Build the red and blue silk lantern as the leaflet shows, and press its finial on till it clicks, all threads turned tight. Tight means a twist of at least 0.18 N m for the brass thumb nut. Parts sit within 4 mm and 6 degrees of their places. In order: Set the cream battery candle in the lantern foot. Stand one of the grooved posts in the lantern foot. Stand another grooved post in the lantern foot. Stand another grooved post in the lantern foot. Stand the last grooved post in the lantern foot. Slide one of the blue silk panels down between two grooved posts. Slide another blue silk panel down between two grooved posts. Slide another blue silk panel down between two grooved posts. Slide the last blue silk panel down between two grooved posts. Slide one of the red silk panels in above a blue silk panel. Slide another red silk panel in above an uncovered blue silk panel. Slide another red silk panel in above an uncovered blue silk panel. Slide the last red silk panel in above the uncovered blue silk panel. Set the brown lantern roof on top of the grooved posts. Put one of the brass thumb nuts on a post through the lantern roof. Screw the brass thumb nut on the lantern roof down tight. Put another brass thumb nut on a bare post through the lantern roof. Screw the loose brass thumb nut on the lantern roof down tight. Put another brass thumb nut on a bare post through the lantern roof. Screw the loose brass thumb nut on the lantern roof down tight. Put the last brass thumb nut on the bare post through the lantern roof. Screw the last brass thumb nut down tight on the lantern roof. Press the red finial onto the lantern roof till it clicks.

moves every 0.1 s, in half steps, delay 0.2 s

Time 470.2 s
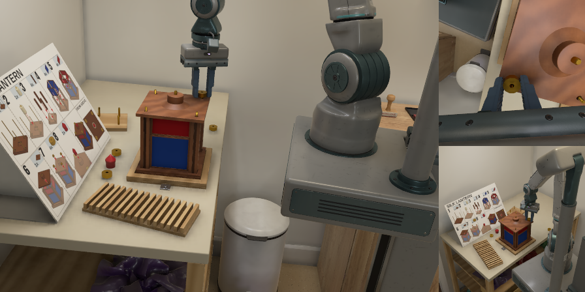C526 R497610542500600500402500479024e554487528

R500500500500622500500
R500500500500622500500
R500500500500622500500
R500500500500622500500
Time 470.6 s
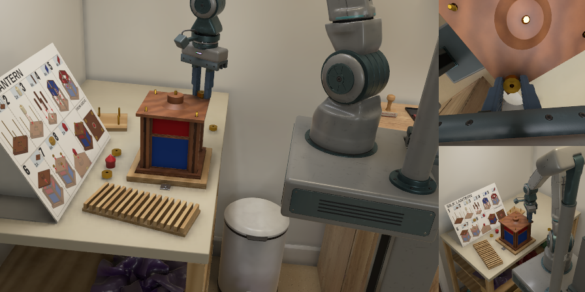C526 R496610542500600500416500555024e552486523

R500500500500622500500
R500500500500622500500
R500500500500622500500
R500500500500622500500
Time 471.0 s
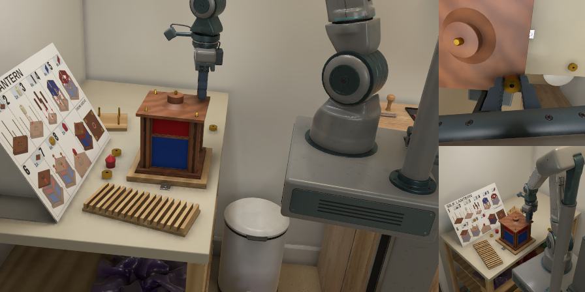C526 R496610542500600500502500600024e551486520

R500500500500622500500
R500500500500622500500
R500500500500622500500
R500500500500622500500
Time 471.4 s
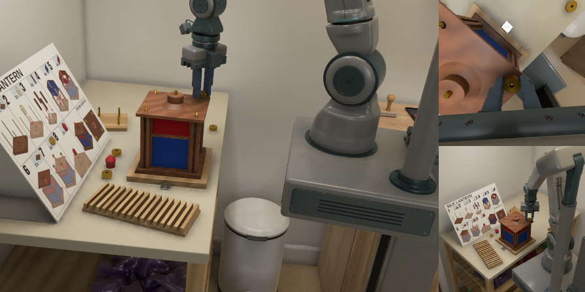C526 R496610542500600500580500561024e549486516

R500500500500622500500
R500500500500622500500
R500500500500622500500
R500500500500622500500
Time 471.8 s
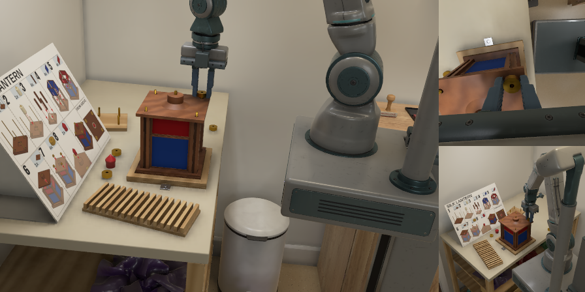C526 R496610542500600500597500476024e547486513

R500500500500622500500e494502489
R500500500500622500500
R500498500500606500510
R500498500500522500500
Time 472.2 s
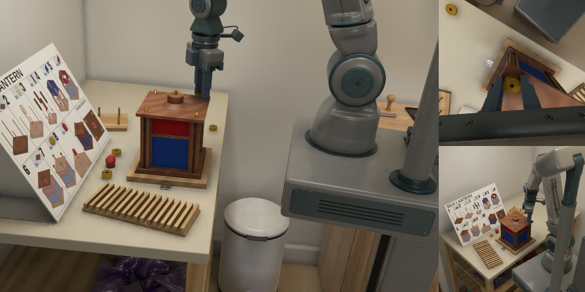C526 R497610542500600500541500409024e545486510

R500500500500432500500
R500500500500388500500
R500500500500378500500
R500500500500378500500
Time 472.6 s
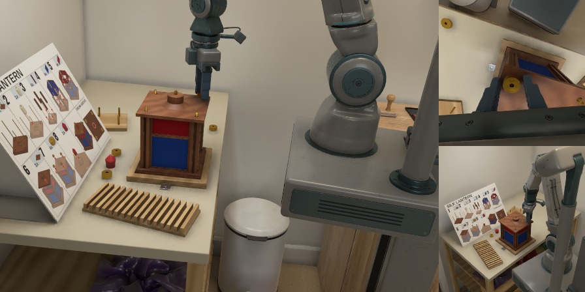C526 R497610542500600500544500410034e545486509

R500500500500378500500
R500500500500378500500
R500500500500378500500
R500500500500378500500
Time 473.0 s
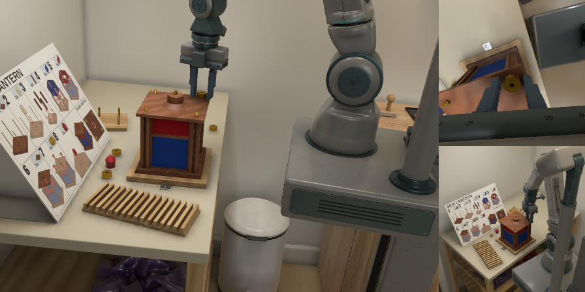C526 R496610542500600500598500478034e547486512

R500500500500378500500
R500500500501378499500
R500500500501378499500
R500500500499378499500
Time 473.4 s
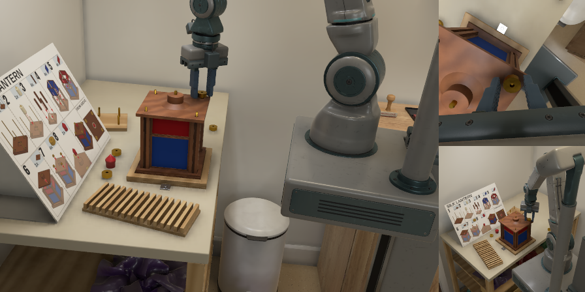C526 R496610542500600500584500554034e549486515

R500500500499378499500
R500500500500378500500
R500500500500378500500
R500500500500378500500
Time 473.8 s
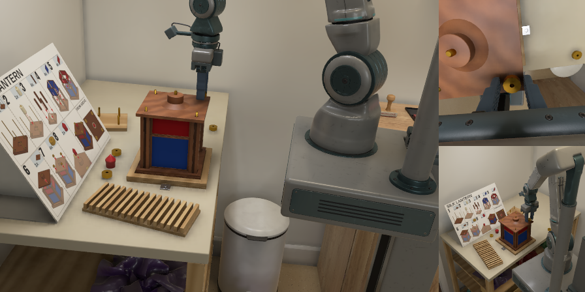C526 R496610542500600500499500600034e550486519

R500500500500378500500
R500500500500378500500e512502525
R500500500500378500500
R501500501500380500500
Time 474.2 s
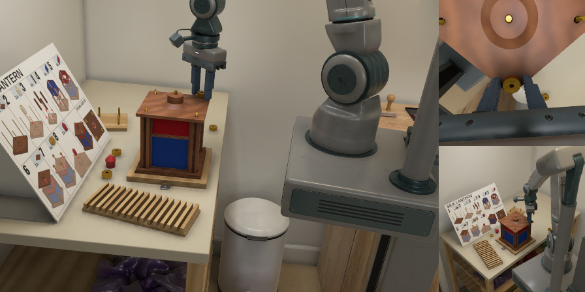C526 R496610542500600500421500562034e552486522

R500500500500378500500
R500500500499378499500
R500500500499386499500
R500500500500428500500
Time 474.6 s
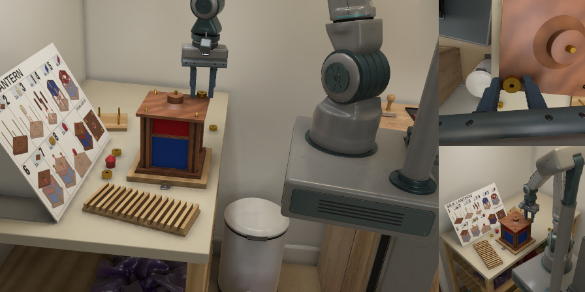C526 R496610542500600500403500477034e554487527

hold
hold
hold
R500500500500550500465
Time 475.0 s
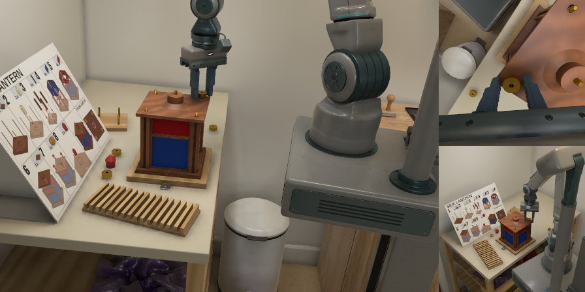C526 R496610542501600500422501438034e555487530

R500500500500600500500
R500500500500620500500
R500500500500622500500
R500500500500622500500
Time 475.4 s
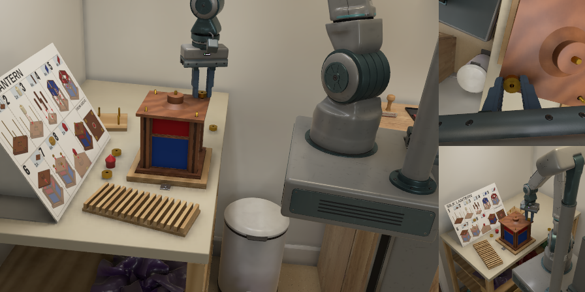C526 R497610542501600500402501480024e554487528

R500500500501622501500
R500500500501622501500
R500500500500622500500
R500500500500622500500
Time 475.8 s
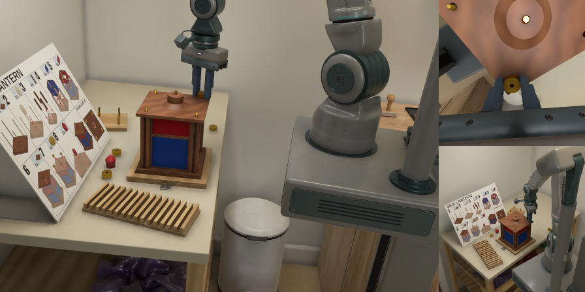C526 R496610542500600500423500564024e552486523

R500500500500622500500
R500500500500622500500
R500500500500622500500
R500500500500622500500
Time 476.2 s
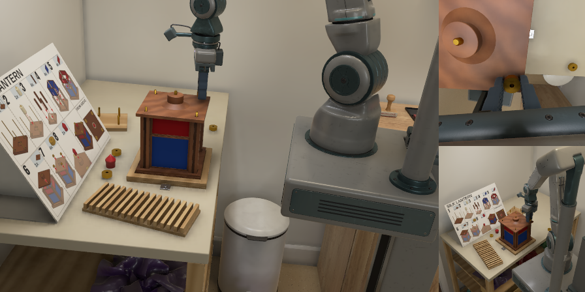C526 R496610542500600500491500600024e551486520

R500500500500622500500
R500500500500622500500
R500500500500622500500
R500500500500622500500
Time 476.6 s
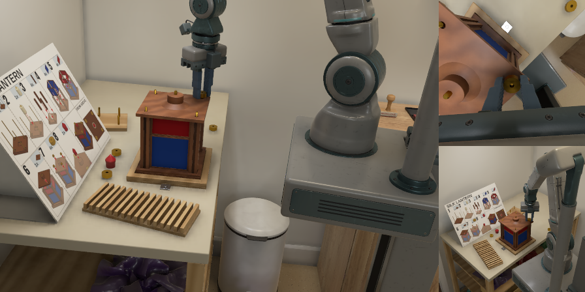C526 R496610542500600500580500560024e549486516

R500500500500622500500
R500500500500622500500
R500500500500622500500
R500500500500622500500
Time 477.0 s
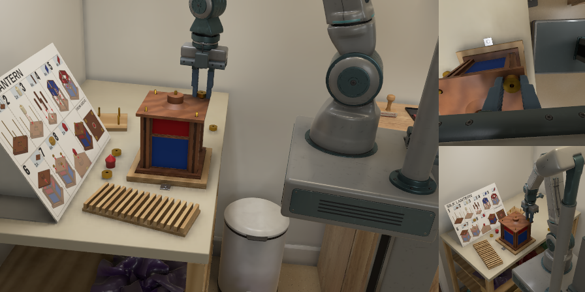C526 R496610542500600500597500475024e547486513

R500500500500622500500
R500500500500622500500e494500489
R500500500500604500510
R500500500500522500500
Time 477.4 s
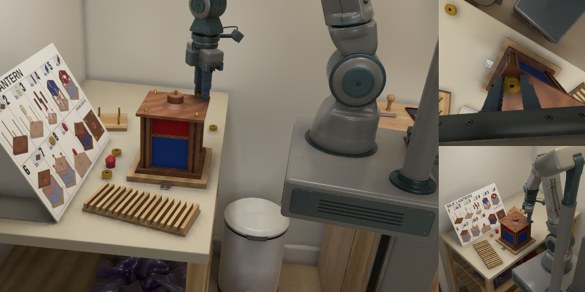C526 R496611542500600500551500414024e545486509

R500500500500432500500
R500498500500388500500
R500498500500378500500
R500500500500378500500
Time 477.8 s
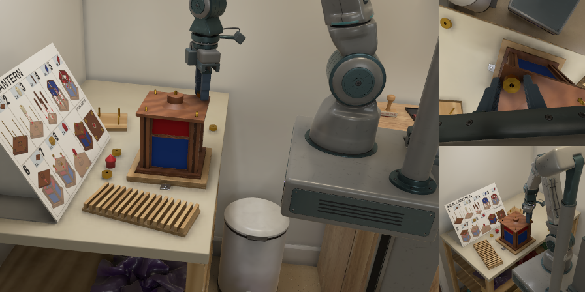C526 R496611542500600500534500406034e545486509

R500500500500378500500
R501500501500378500500
R500500500500378500500
R500500500500378500500
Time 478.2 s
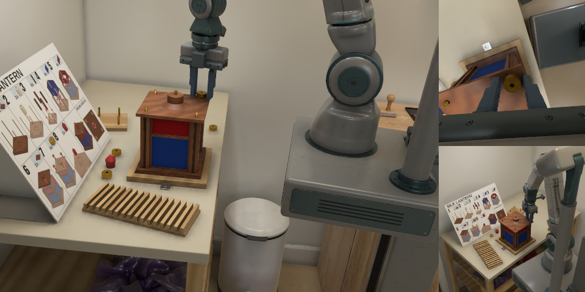C526 R496610542500600500598500478034e547486512

R500500500500378500500
R500500500500378500500
R500500500500378500500
R500500500500378500500
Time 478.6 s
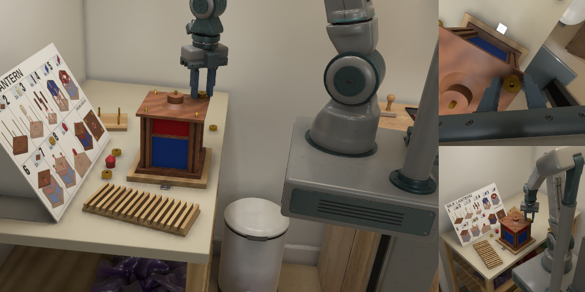C526 R496610542500600500578500563034e549486516

R500500500500378500500
R500500500500378500500
R500500500501378499500
R500500500501378499500
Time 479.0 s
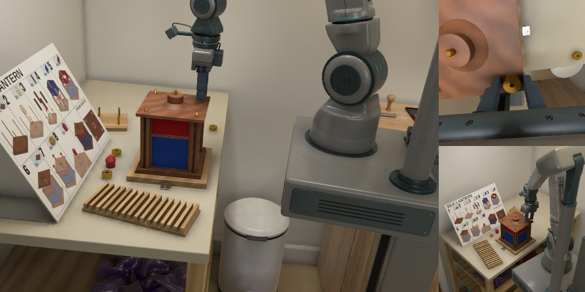C526 R496610542500600500499500600034e550486519

R500500500499378499500
R500500500499378499500
R500500500500378500500
R500500500500380500500e514504524
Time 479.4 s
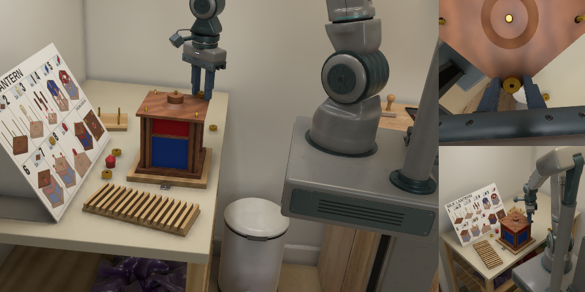C526 R496610542500600500429501570034e551486522

R500500500500380500500
R501500501499378501500
R500500500499386501500
R500500500500428500500
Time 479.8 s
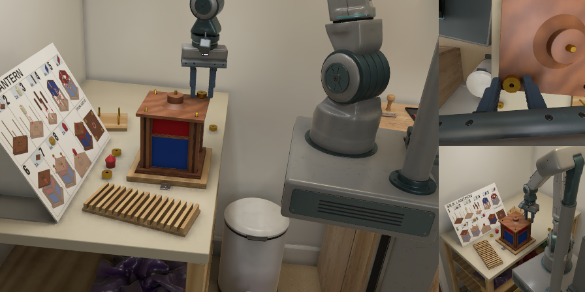C526 R496610542501600500401501488034e554487527

R500500500500472500500
R500500500500496500500
R500500500
hold
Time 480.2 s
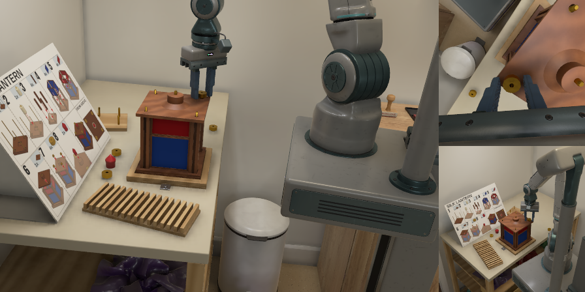C526 R496610542500600500422500438034e555488530

R500500500500508500466
R500500500500550500500
R500500500500596500500
R500500500500618500500
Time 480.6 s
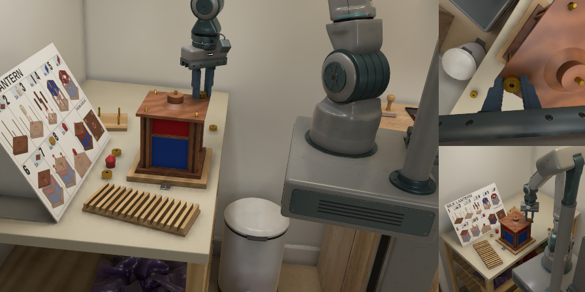C526 R496610542500600500420500440025e555488530

R500500500500622500500
R500500500500622500500
R500500500500622500500
R500500500500622500500
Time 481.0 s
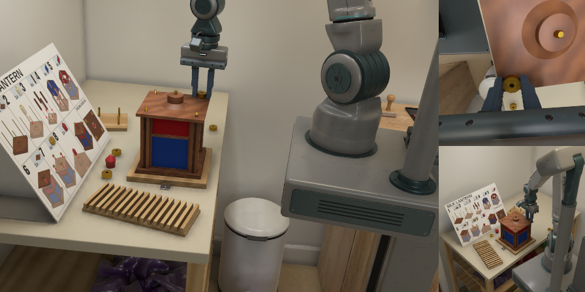C526 R497611542500600499403500525025e553487526

R500500500500622500500
R500500500500622500500
R500500500500622500500
R500500500500622500500
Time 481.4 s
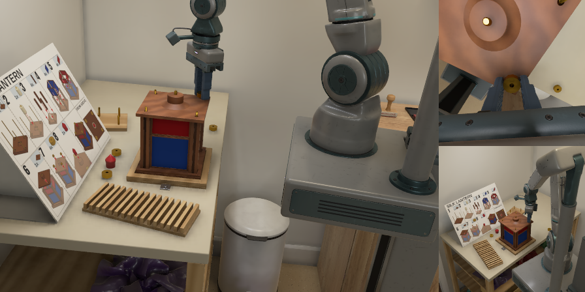C526 R497611542500600499459501591025e551486522

R500500500500622500500
R500500500500622500500
R500500500500622500500
R500500500500622500500
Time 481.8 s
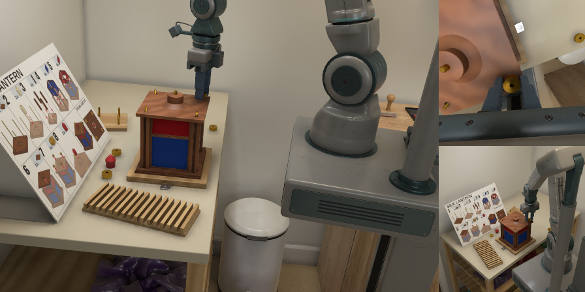C526 R497611542500600500546500589025e550486518

R500500500500622500500
R500500500500622500500
R500500500500622500500
R500500500500622500500
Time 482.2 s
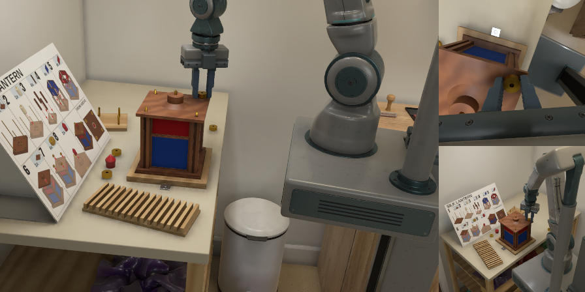C526 R496611542500600500598500520025e548486514

R500500500500620500500
R500500500500622500500
R500500500500622500500
R500500500500622500500
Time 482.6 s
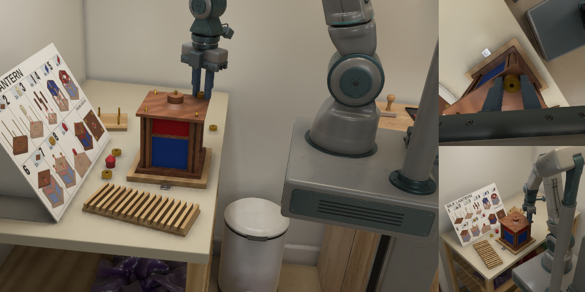C526 R496611542500600500577500436025e546486511

R500500500500606500510e493500490
R500500500500522500509
R501500501500432500500
R501500501500386500500
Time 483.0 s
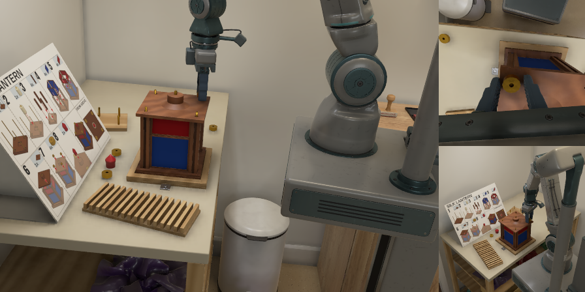C526 R496611542500600500513500401035e544487508

R500498500500378500500
R500498500500378500500
R500500500500378500500
R500502500499378499500
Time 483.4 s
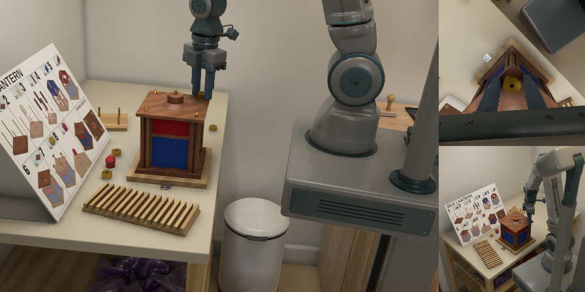C526 R496611542500600500579500438034e546486511

R500500500499378499500
R500500500500378500500
R500500500500378500500
R500500500500378500500
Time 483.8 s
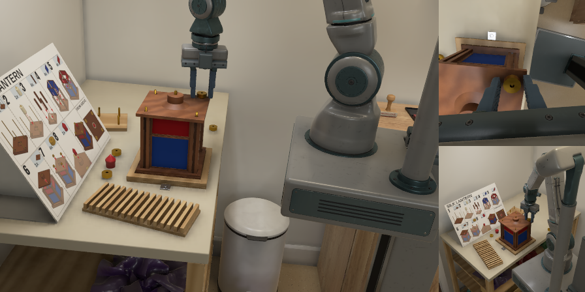C526 R496611542500600500597500523034e547486514

R500500500500378500500
R500500500500378500500
R500500500500378500500
R500500500500378500500
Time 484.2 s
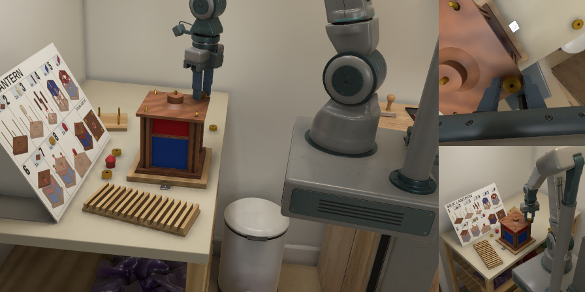C526 R496611542500600500552500585034e549486517

R500500500500380500500
R500500500500378500500
R500500500500378500500
R500500500500378500500
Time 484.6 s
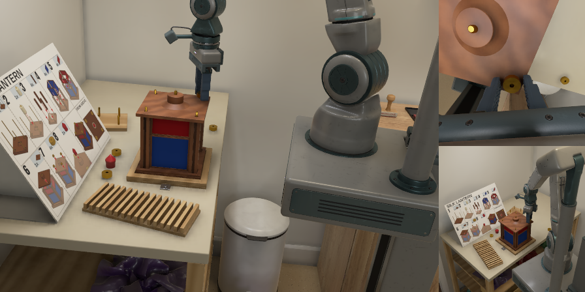C526 R496611542500600500456500590034e551486521

R500500500500378500500
R500500500500378500500
R500500500500378500500e512504528
R500500500500378500500
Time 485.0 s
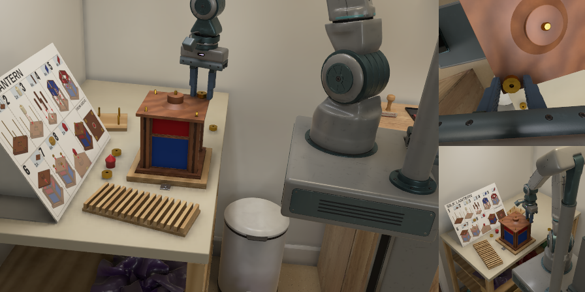C526 R496611542500600500405500532034e552486524

R501500501500388500500
R500500500500428500500
hold
hold
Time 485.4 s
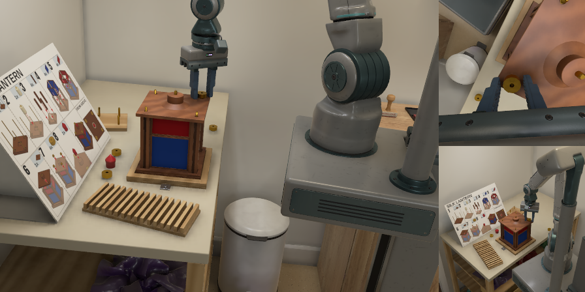C526 R497611542500600500418500442034e555487530

hold
R500500500500546500466
R500500500500592500500
R500500500500612500500
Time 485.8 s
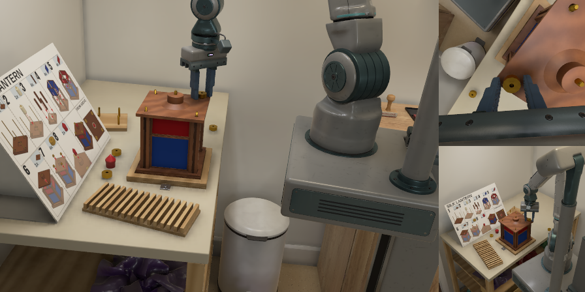C526 R496611542500600500419500441034e555488531

R500498500500614500500
R500498500500612500500
R500498500500612500500
R500498500500612500500
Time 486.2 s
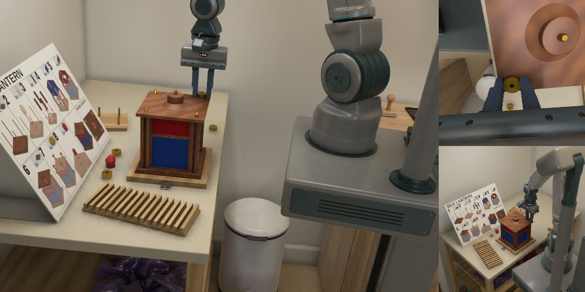C526 R497611542500600499402500518023e553487526

R500498500500614500500
R500498500500614500500
R500498500500612500500
R500498500500612500500
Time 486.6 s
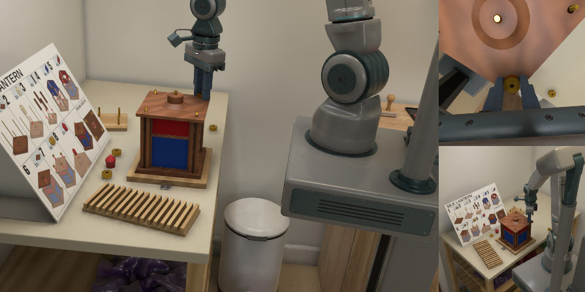C526 R497611542500600499447500585023e551486522

R500498500500612500500
R500498500500612500500
R500498500500614500500
R500498500500614500500
